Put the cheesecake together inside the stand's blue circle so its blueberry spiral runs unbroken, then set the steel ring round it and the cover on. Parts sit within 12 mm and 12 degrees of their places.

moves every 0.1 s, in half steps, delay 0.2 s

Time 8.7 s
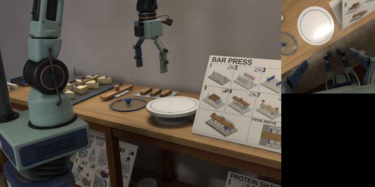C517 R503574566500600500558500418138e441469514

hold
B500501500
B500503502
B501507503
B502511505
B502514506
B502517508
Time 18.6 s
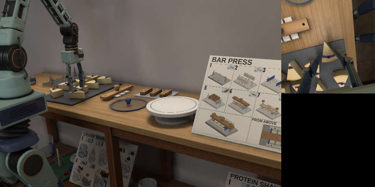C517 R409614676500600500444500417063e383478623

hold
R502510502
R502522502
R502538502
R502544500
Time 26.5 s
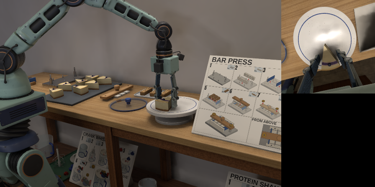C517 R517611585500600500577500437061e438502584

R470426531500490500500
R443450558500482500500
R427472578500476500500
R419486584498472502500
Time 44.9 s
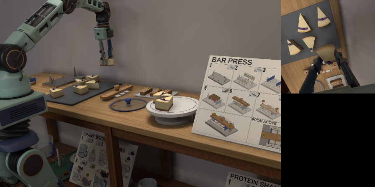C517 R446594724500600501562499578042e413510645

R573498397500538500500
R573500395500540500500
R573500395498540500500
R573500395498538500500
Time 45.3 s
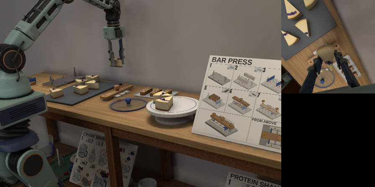C517 R462592701500600501582499557042e417499630

R573498397500538500500
R571498396498540500500
R571498398498540500500
R571500398498538500500
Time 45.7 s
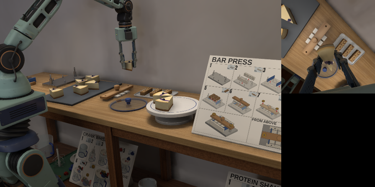C517 R478592679500600501595499530042e421494618

R574500393500540500500
R573500395500538500500
R575500395500540498500
R573500397498540498500
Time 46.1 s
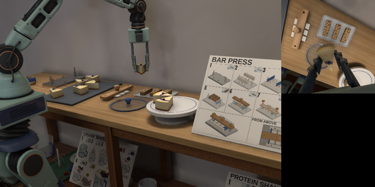C517 R496592654500600500600500497042e426494608

R573500395498540500500
R572500400500538500500
R571500398500538498500
R570502400500538498500
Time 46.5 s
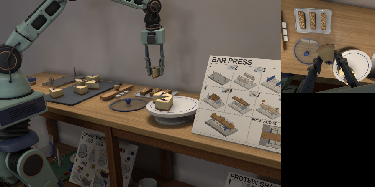C517 R510592634499600500596500471042e431497603

R568506403500536498500
R562516412500532500500
R553522425500528500500
R536526449500520498500
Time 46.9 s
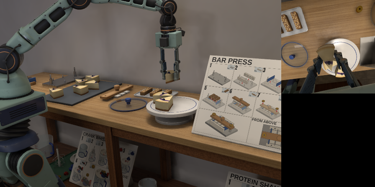C517 R527594611499600500583501444042e442509594

R517524478500510498500
R505514495
hold
hold
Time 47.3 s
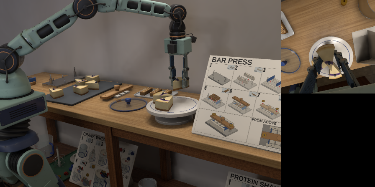C517 R531598604499600500577501436042e446515592

hold
R500510502
R502524500500498500500
R500540500
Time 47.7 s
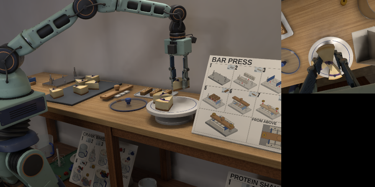C517 R532599604500600500577500436042e446515592

R500546498
R498542498
R499536496
R497526497
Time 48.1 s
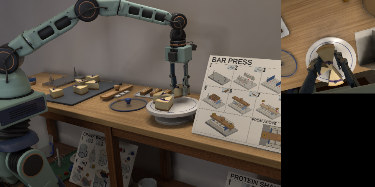C517 R532608603500600500578500437042e447518592

R497516497500500500519
hold
R500502500
hold
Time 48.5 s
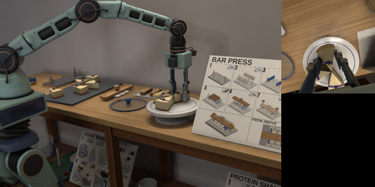C517 R531612603500600500578500437047e447518591

hold
hold
R500484500
R500464500
R500436500
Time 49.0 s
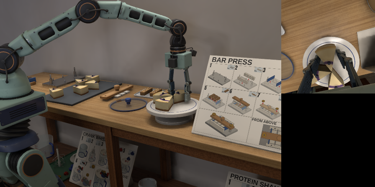C517 R531612603500600500578500437061e447518591

R495420505500498500500
R472426529500488500500
R445448556500478500500
R429468577500472500500
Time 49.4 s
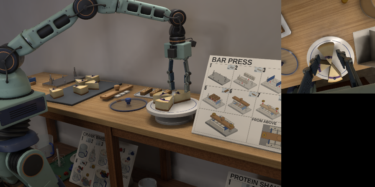C517 R530598604500600500579500438061e443511592

R422486583500470500500
R417496588498466502500
R415498589498466502503
R414498591500464502500e457462518
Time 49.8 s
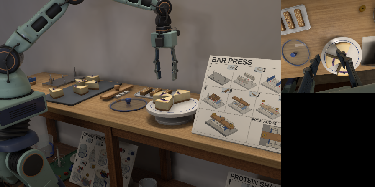C517 R517593618501600500589499454061e434499596

R412500592500464502500
R414500591500466502500
R416500593500466502500
R416500591500466502500
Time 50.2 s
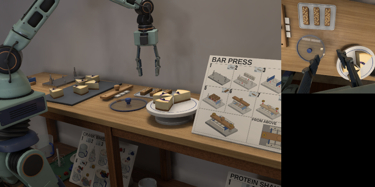C517 R498592637501600500598499479064e424490601

R414500591500466502500
R414500591500466500500
R414500591500466500500
R414498591502466502500
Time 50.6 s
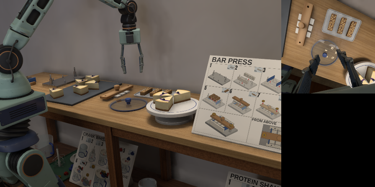C517 R477592660500600500600500507064e415486609

R416500591500466502500
R416500591500466502500
R416500593500466500500
R416500591502466500500
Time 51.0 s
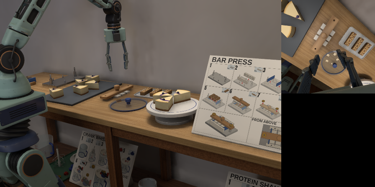C517 R461592677500600500596500530064e411485614

R414502591502464502500
R415506589500466502500
R419514588500468500500
R424532583500470500500
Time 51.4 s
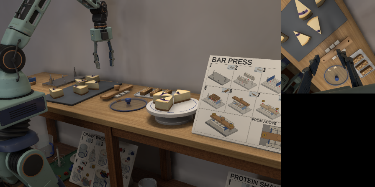C517 R440592699500600500583500556064e407489626

R434550570502474500500
R459570544502482500500
R478582521502490502500
R494570508
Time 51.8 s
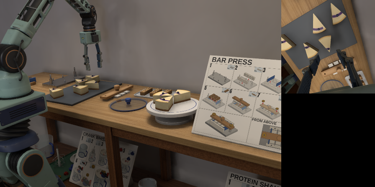C517 R424601715500600499569500572064e406497637

R498546502
R500520500
hold
hold
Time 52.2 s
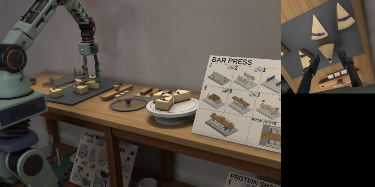C517 R422613717500600500567500574064e407501641

hold
R500510500
R500522500
R500536500
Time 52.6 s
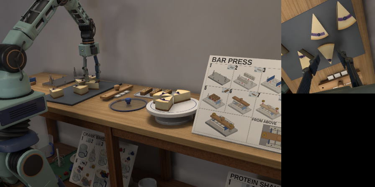C517 R423614717500600500567500574064e408501641

R502544500
R502538500
R500524500500500500484
R498510500
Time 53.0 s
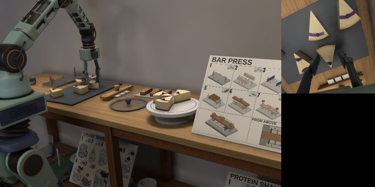C517 R423622717500600500567500574064e409505643

hold
R500500500
hold
hold
